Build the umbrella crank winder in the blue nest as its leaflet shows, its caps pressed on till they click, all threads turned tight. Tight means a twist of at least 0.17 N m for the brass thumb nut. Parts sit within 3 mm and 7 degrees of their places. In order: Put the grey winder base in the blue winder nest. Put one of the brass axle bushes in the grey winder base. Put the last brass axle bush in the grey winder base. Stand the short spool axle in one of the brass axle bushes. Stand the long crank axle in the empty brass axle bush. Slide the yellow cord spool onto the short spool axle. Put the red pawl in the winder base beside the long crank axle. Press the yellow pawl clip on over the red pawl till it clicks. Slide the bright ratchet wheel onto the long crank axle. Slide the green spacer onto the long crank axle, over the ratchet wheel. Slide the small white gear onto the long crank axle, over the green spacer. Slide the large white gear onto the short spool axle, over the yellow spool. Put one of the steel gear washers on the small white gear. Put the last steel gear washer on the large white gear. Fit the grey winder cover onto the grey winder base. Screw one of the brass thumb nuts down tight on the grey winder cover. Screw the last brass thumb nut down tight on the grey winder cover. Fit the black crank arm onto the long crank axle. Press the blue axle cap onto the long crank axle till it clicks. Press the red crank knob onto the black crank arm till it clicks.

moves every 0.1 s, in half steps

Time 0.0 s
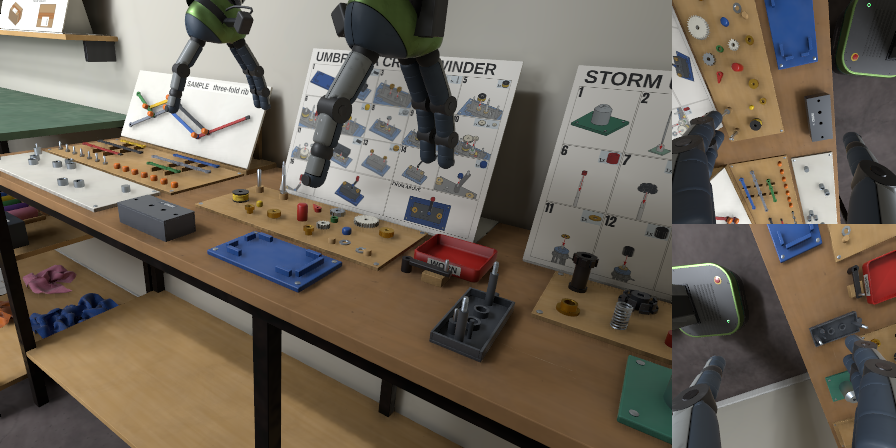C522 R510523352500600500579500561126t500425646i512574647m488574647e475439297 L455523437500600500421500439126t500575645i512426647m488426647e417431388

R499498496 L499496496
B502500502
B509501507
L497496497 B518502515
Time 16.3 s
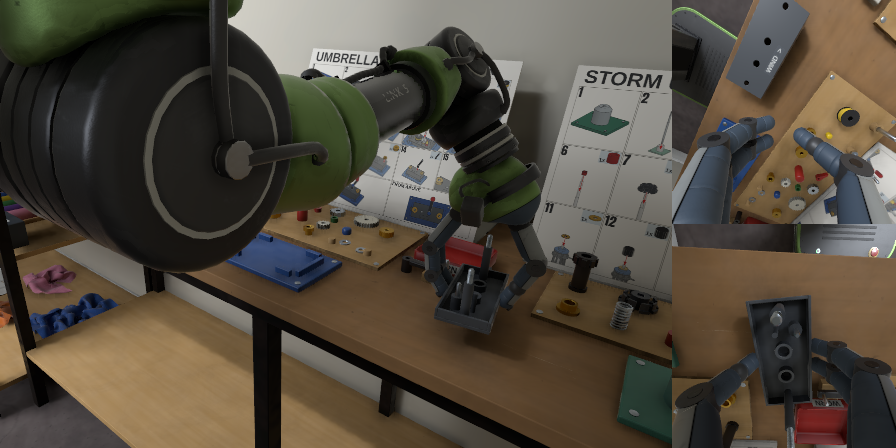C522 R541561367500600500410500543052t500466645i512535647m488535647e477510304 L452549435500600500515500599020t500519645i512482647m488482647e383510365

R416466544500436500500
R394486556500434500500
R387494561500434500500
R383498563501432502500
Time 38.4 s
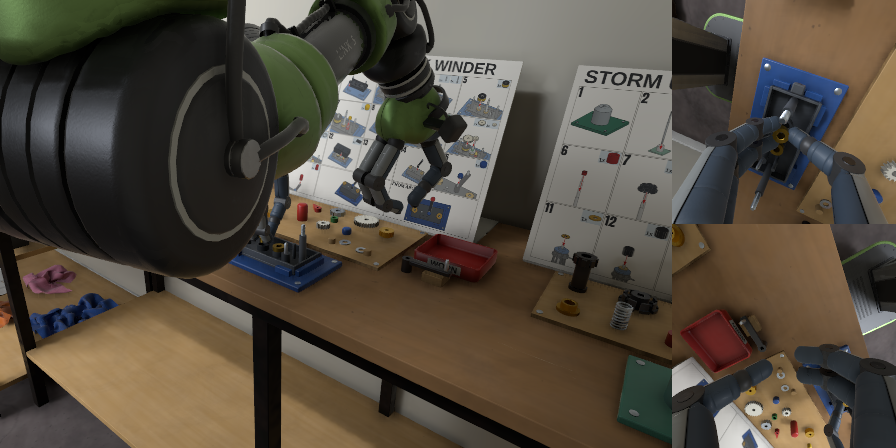C522 R522548389500600500416500446021t500480629i512518630m488519630e477510301 L476565407492597478539523589007t500512645i512488646m488488647e393510370

L495504504
L496504500
L497504499
L499504498
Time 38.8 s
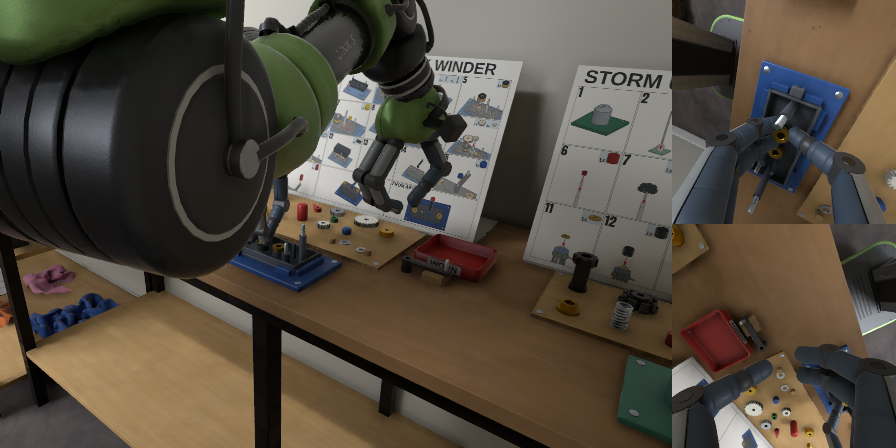C522 R522547389500600500416500446021t500480629i512518630m488519630e477510301 L475566408491597476539526589007t500512645i512488646m488488647e394510371

L500502500
L501500502
L500500504
hold
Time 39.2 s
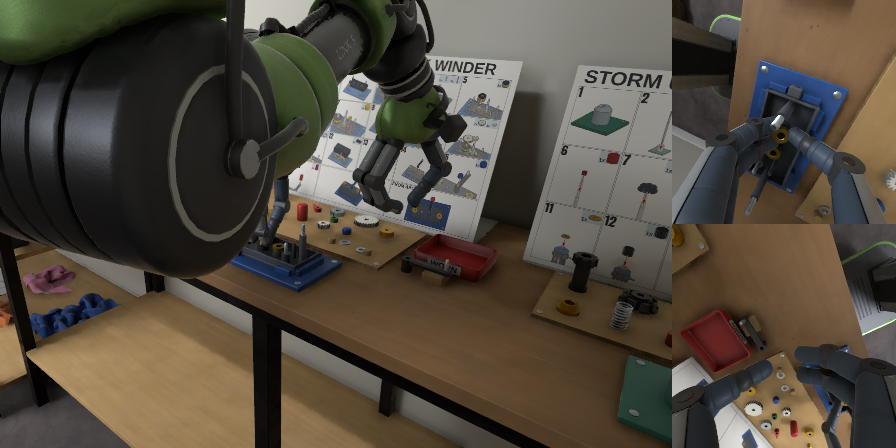C522 R522547389500600500416500446021t500480629i512518630m488519630e477510301 L476566408492597476539526589007t500512645i512488646m488488647e395510371

L501500502502500499500
L500500500505500498500
L499500498513500494500
L496500495522500490500
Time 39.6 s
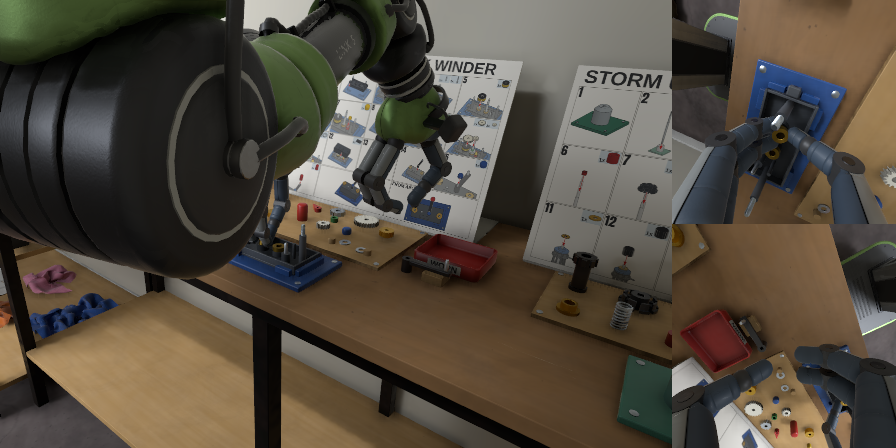C522 R522547389500600500416500446021t500480629i512518630m488519630e477510301 L476566408493598480539521590007t500512645i512488646m488487647e394510371

L494502492529500487500t500495498m500507497
L493502490532500488500
L497502493522500490500
L498504495511500495500
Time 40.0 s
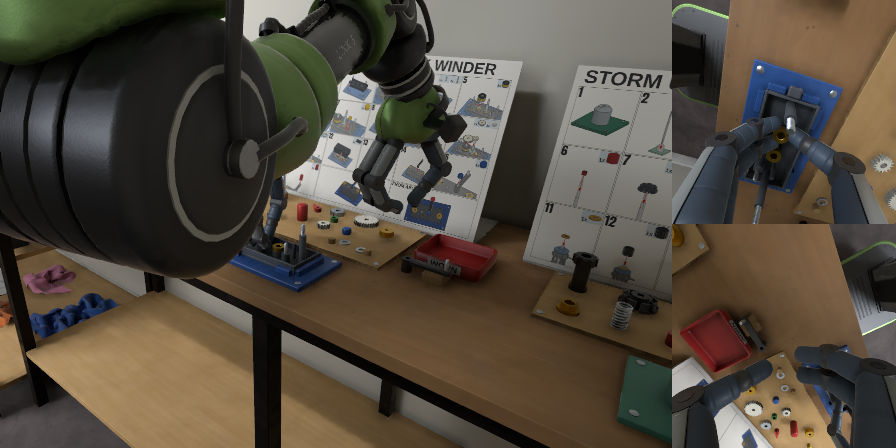C522 R522547389500600500416500446021t500480629i512518630m488519630e477510301 L475567407500600496540504592007t500512645i512488646m488488646e387510368

L499502498
hold
hold
Lt500496499i500504499m500505498
Lt500499500i500501500m500502500
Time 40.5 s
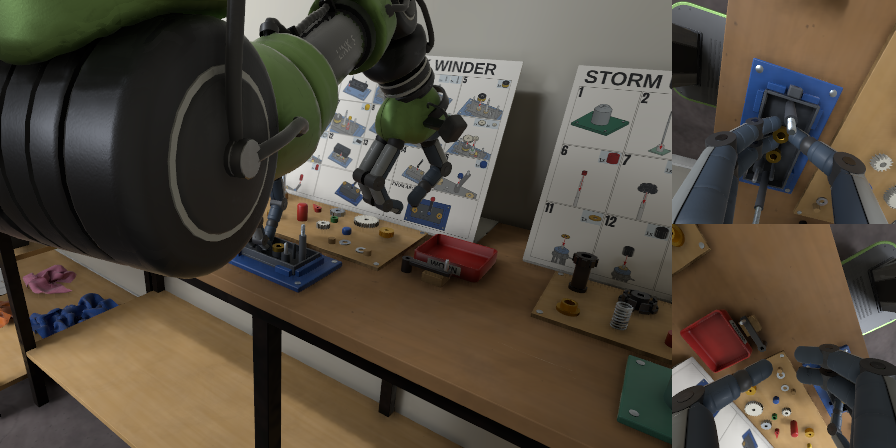C522 R522547389500600500416500446021t500480629i512518630m488519630e477510301 L475567407500600496540503592007t500512645i512488646m488488646e386510368

Lt500501500i500499500m500499500
Lt500502500i500498500m500498500
Lt500503500i500496500m500496500
hold
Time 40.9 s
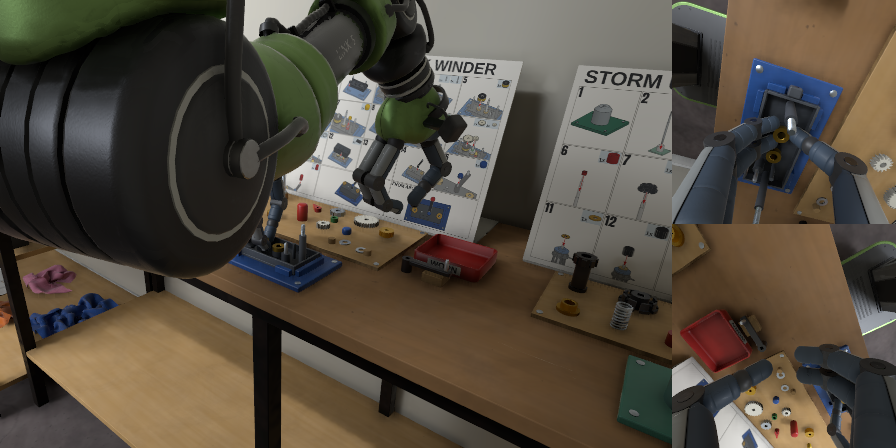C522 R522547389500600500416500446021t500480629i512518630m488519630e477510301 L475567407500600496540503592011t500514645i512486646m488486647e386510368

Lt500503500
hold
Lt500503500
hold
Lt500503500
hold
L497496499
L497486499t500503501
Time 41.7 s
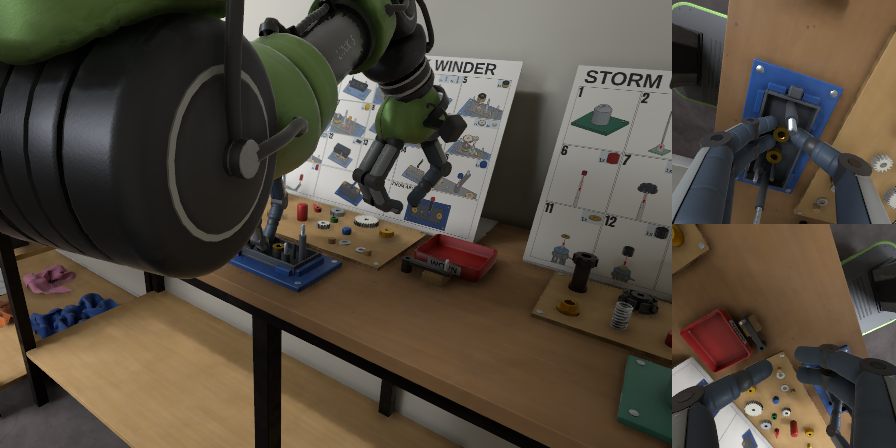C522 R522547389500600500416500446021t500480629i512518630m488519630e477510301 L475567407500600496540503592015t500516644i512484647m488484647e386510368

L499470498t500503501
L499446498
L498426501t500500501
L496416515502498499500t500499500
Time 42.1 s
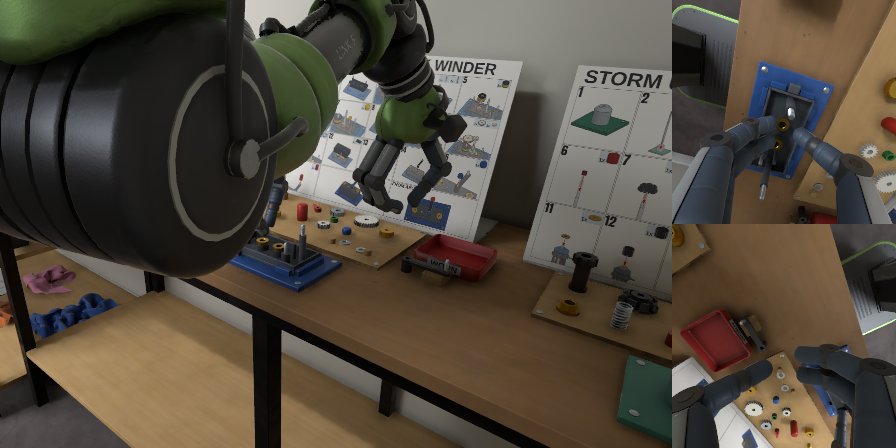C522 R522547389500600500416500446021t500480629i512518630m488519630e477510301 L475559407500600497540503592018t500519645i512484647m488484647e386510368

L494418536t500499500
L489440568503496501500i500499500
L485466599
L480486618501496502500
